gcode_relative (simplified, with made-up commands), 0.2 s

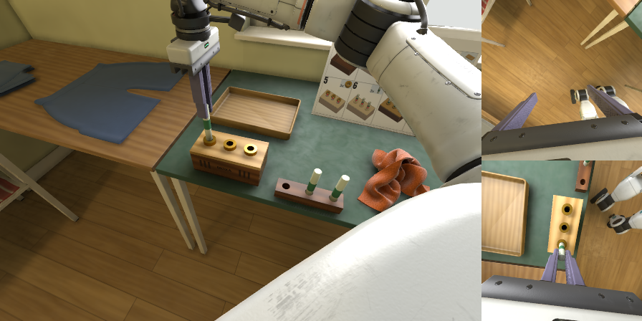R 565 -184 987, 0 0 -100, -66 75 0, 17. L 399 300 1013, 0 0 -100, 0 -100 0, 128. Base. Head -30 48. Camera 138 -40 1291, 58 -34 -74, -50 -87 0

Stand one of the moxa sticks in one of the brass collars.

T1 G91 G1 X0.4 Y-0.2 Z-5.5 A0.0 B0.0 C0.0 S11.0
